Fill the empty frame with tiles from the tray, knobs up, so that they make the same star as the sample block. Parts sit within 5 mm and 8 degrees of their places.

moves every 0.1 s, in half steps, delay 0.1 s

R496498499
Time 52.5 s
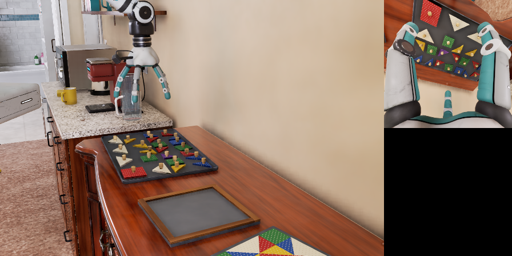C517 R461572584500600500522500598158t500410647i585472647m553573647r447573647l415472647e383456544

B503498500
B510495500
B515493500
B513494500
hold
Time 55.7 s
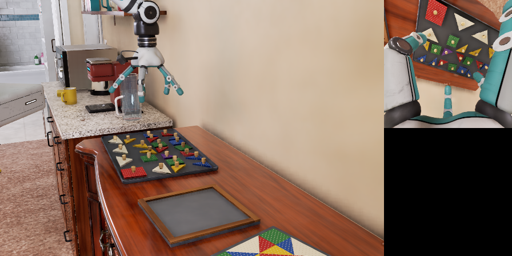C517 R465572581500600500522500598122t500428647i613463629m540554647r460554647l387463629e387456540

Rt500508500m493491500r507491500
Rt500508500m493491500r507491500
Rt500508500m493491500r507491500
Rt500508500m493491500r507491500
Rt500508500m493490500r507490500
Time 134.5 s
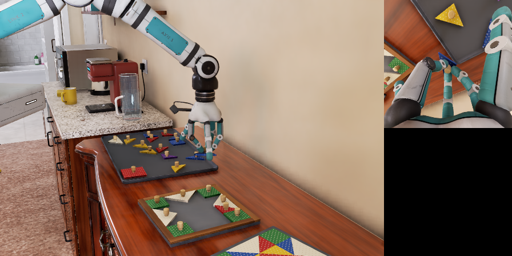C517 R509610552500600500589500545011t500487646i604466637m508511646r491512646l393465634e425492537

R500498381500416500500
R500498381500416500500
R499498383500416500500i499500500
R498500385500420500500
R499508396498426499500
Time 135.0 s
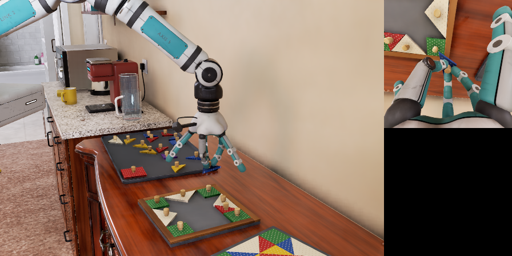C517 R510610520500600500531500595011t500488646i604466636m507511646r491512646l393465634e426489521

R499518412498436499500
R497524439500456500500
R498522464501474498500
R498510485
hold
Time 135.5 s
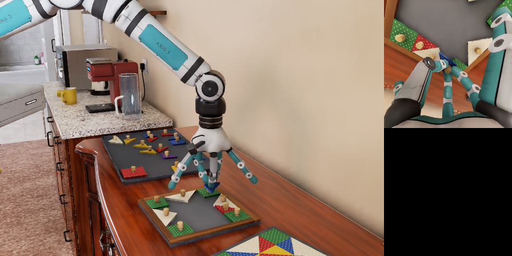C517 R511615503500600500488500599011t500488646i603466636m507511646r491512646l393465634e427493512

R496498499498500499500
hold
R499498498500500500500
hold
hold
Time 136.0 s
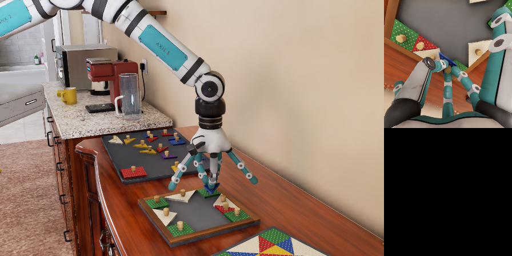C517 R511615503500600500488500599011t500488646i603466636m507511646r491512646l393465634e427493512

R496516499500496500500m500498500r502498499
R495534496500494500500
R495536496
R499524498
R500512500
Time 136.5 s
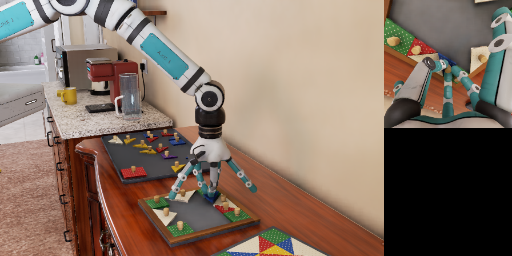C517 R510622502500600500485500599011t500487646i603466636m508511647r492512646l393465634e429497511

R501502502
R501500502m498498499
R501500502
R501500502
hold
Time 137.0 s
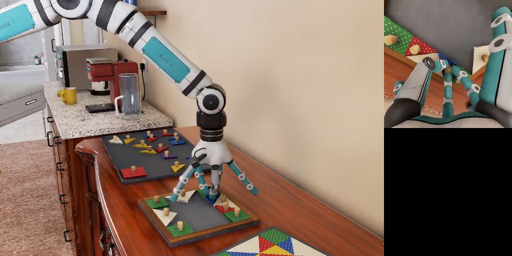C517 R511623503500600500485500599011t500487646i603466636m508511647r492512646l393465634e430499512

R498498499
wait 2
R498498499500502500500t500501499m499499499r501499499
R498500501500504500500t500501500m500499500r500499500
Rt500499500m500501500r500501500
Rm501501500r499501500
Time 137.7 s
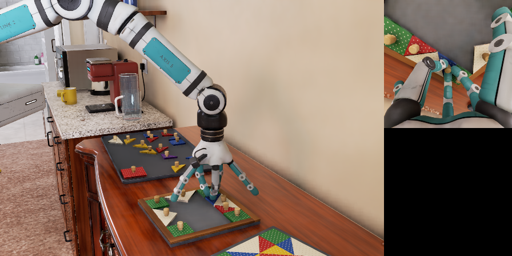C517 R512624504500600500487500599012t500487647i603466636m508511647r491512647l393465634e430499512

Rt500499500m501502500r499502500
Rt500498500
Rt500495500m503504500r497504500
R496490499t500491500i505498497m505507500r495506500l497499498
R496472499i507498495r496505500l496499496
R495456503i507498495l496499496
